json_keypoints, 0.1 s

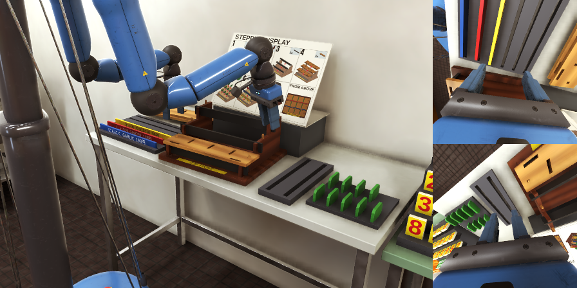R 514 -283 212, 24 0 -97, 2 100 0, 30. L 434 206 115, -1 -1 -100, 90 43 -1, 79. Base. Camera -240 -1192 636, 49 78 -39, 85 -53 0
{"right": {"points": [485.1, -282.3, 328.9, 513.7, -307.7, 212.4, 514.7, -257.9, 212.5]}, "left": {"points": [434.9, 206.6, 234.6, 478.9, 227.2, 114.3, 389.7, 184.3, 115.0]}, "base": [0.0, 0.0, 0.000]}

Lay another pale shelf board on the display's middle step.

{"right": {"points": [485.0, -281.7, 329.0, 513.6, -307.2, 212.6, 514.6, -257.4, 212.5]}, "left": {"points": [468.3, 250.0, 226.4, 519.6, 274.8, 106.4, 416.9, 225.3, 106.5]}, "base": [0.1, 0.1, 0.000]}
